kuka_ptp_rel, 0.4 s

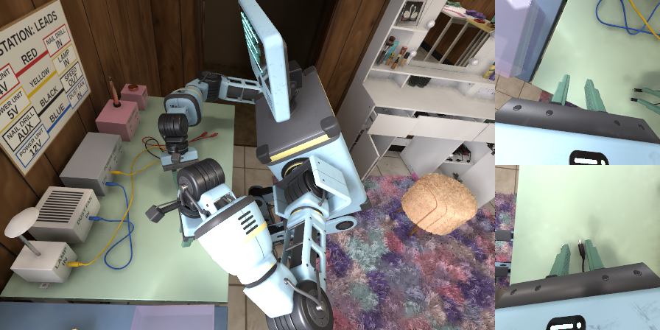R joints 134 -1 -86 80 109 -74 -33, 467 160 45, -17 37 -91, 92 39 -1, 30. L joints 156 79 -85 123 102 -108 63, 422 393 141, 18 6 -98, 31 -95 0, 30. Torso joints 215. Base. Camera 349 698 729, -10 -69 -72, -99 1 14

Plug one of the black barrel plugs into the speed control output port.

R: PTP_REL {A1 -0.91, A2 0.44, A3 -0.35, A4 -0.06, A5 -0.60, A6 0.29, A7 -0.71}
L: PTP_REL {A1 -0.02, A2 -0.06, A3 -0.02, A4 -0.04, A5 -0.01, A6 0.01, A7 0.02}
